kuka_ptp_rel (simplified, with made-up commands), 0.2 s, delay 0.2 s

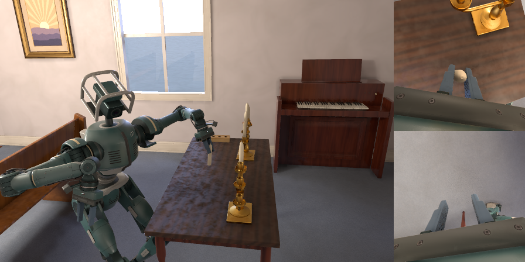R joints 115 76 -99 121 -92 110 121, 367 -390 231, 5 -30 -95, -98 -19 1, 47. L joints 67 96 -49 128 -90 82 34, 377 389 238, 42 0 -91, 0 -100 0, 19. Torso joints 302. Base. Camera 1323 -878 930, -60 73 -34, 78 63 -3

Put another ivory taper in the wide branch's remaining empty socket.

R: PTP_REL {A1 -0.03, A2 0.37, A3 -0.02, A4 0.01, A5 -0.13, A6 -0.13, A7 -0.33}
L: PTP_REL {A1 0.13, A2 -0.24, A3 0.24, A4 0.25, A5 -0.08, A6 0.43, A7 0.38}
L: GRIP(0.5)
SET_base({forward 0.1, left 0.6, turn_left 0.02})
